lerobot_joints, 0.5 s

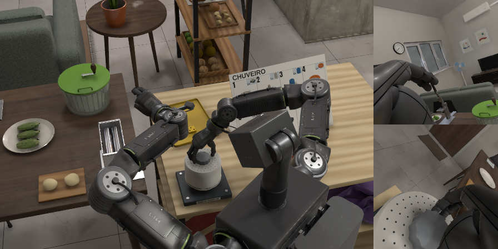R joints 108 68 -117 114 107 -44 -27, 468 -224 155, 0 -2 -100, 46 89 -2, 58, tips 13 4 104, 20 75 105, 5 75 105, -8 34 56, -18 33 50. L joints 118 17 -97 105 33 -73 115, 575 -81 441, 65 -37 -67, -75 -15 -64, 76, tips 13 5 104, 20 -84 105, 5 -83 105, -8 -33 56, -18 -33 50. Torso joints 709. Base. Camera -342 722 1412, 51 -55 -66, -75 -66 -3
{"right_j1.pos": 107.6, "right_j2.pos": 68.1, "right_j3.pos": -117.5, "right_j4.pos": 113.5, "right_j5.pos": 106.7, "right_j6.pos": -43.7, "right_j7.pos": -26.8, "right_grip.pos": 72, "right_thumb_x.pos": 12.7, "right_thumb_y.pos": 4.3, "right_thumb_z.pos": 104.3, "right_index_x.pos": 19.6, "right_index_y.pos": 74.7, "right_index_z.pos": 105.5, "right_middle_x.pos": 5.1, "right_middle_y.pos": 74.6, "right_middle_z.pos": 105.2, "right_ring_x.pos": -8.0, "right_ring_y.pos": 33.7, "right_ring_z.pos": 55.7, "right_little_x.pos": -17.6, "right_little_y.pos": 32.7, "right_little_z.pos": 50.0, "left_j1.pos": 117.7, "left_j2.pos": 16.9, "left_j3.pos": -96.8, "left_j4.pos": 105.4, "left_j5.pos": 32.9, "left_j6.pos": -73.1, "left_j7.pos": 115.3, "left_grip.pos": 94, "left_thumb_x.pos": 12.9, "left_thumb_y.pos": 5.0, "left_thumb_z.pos": 104.3, "left_index_x.pos": 20.4, "left_index_y.pos": -84.1, "left_index_z.pos": 105.3, "left_middle_x.pos": 5.3, "left_middle_y.pos": -83.5, "left_middle_z.pos": 105.5, "left_ring_x.pos": -8.4, "left_ring_y.pos": -33.5, "left_ring_z.pos": 56.0, "left_little_x.pos": -18.1, "left_little_y.pos": -33.1, "left_little_z.pos": 49.9, "t1.pos": 709.0, "forward.pos": 0.0, "left.pos": 0.0, "turn_left.pos": 0.0}

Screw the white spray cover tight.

{"right_j1.pos": 99.7, "right_j2.pos": 51.4, "right_j3.pos": -110.2, "right_j4.pos": 88.6, "right_j5.pos": 133.7, "right_j6.pos": -79.7, "right_j7.pos": -96.9, "right_grip.pos": 72, "right_thumb_x.pos": 12.9, "right_thumb_y.pos": 4.5, "right_thumb_z.pos": 104.3, "right_index_x.pos": 19.6, "right_index_y.pos": 74.6, "right_index_z.pos": 105.5, "right_middle_x.pos": 5.3, "right_middle_y.pos": 74.7, "right_middle_z.pos": 105.2, "right_ring_x.pos": -8.0, "right_ring_y.pos": 33.7, "right_ring_z.pos": 55.8, "right_little_x.pos": -18.1, "right_little_y.pos": 33.1, "right_little_z.pos": 50.6, "left_j1.pos": 117.9, "left_j2.pos": 16.9, "left_j3.pos": -96.7, "left_j4.pos": 105.4, "left_j5.pos": 33.1, "left_j6.pos": -73.1, "left_j7.pos": 115.2, "left_grip.pos": 95, "left_thumb_x.pos": 13.0, "left_thumb_y.pos": 5.1, "left_thumb_z.pos": 104.3, "left_index_x.pos": 20.4, "left_index_y.pos": -84.6, "left_index_z.pos": 105.0, "left_middle_x.pos": 5.3, "left_middle_y.pos": -83.4, "left_middle_z.pos": 105.2, "left_ring_x.pos": -8.5, "left_ring_y.pos": -33.4, "left_ring_z.pos": 55.9, "left_little_x.pos": -17.5, "left_little_y.pos": -33.1, "left_little_z.pos": 49.3, "t1.pos": 707.7, "forward.pos": 0.0, "left.pos": 0.1, "turn_left.pos": 0.0}
